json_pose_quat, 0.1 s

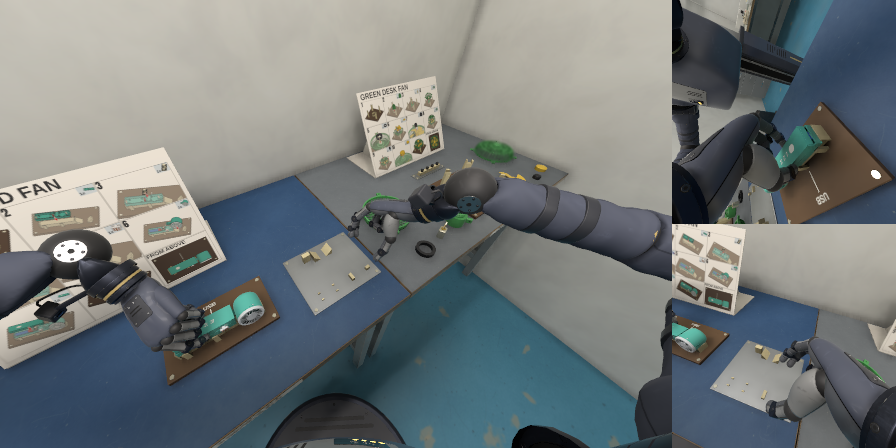R 441 -81 122, -24 40 -89, 84 54 2, 62, tips 15 8 124, 24 85 125, 6 85 125, -10 40 66, -21 39 59. L 300 250 55, 26 -39 -88, 85 52 2, 16, tips 17 -25 124, 17 -68 125, 7 -45 63, -10 -43 56, -22 -42 51. Base. Camera 130 -4 503, 70 -3 -72, -4 -100 0
{"right": {"position": [0.441, -0.081, 0.122], "rotation": [0.204, -0.464, -0.854, -0.121], "gripper": 0.062, "thumb": [0.015, 0.008, 0.124], "index": [0.024, 0.085, 0.125], "middle": [0.006, 0.085, 0.125], "ring": [-0.010, 0.040, 0.066], "little": [-0.021, 0.039, 0.059]}, "left": {"position": [0.300, 0.250, 0.055], "rotation": [0.219, 0.477, 0.844, -0.109], "gripper": 0.016, "thumb": [0.017, -0.025, 0.124], "index": [0.017, -0.068, 0.125], "middle": [0.007, -0.045, 0.063], "ring": [-0.010, -0.043, 0.056], "little": [-0.022, -0.042, 0.051]}, "base": [0.000, 0.000, 0.000]}

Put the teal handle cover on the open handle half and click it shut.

{"right": {"index": [0.024, 0.086, 0.125], "middle": [0.006, 0.086, 0.125], "ring": [-0.010, 0.041, 0.065]}, "left": {"position": [0.301, 0.250, 0.045], "rotation": [0.217, 0.477, 0.845, -0.109], "gripper": 0.001, "thumb": [0.020, -0.053, 0.114], "index": [0.019, -0.042, 0.116], "little": [-0.021, -0.042, 0.051]}}
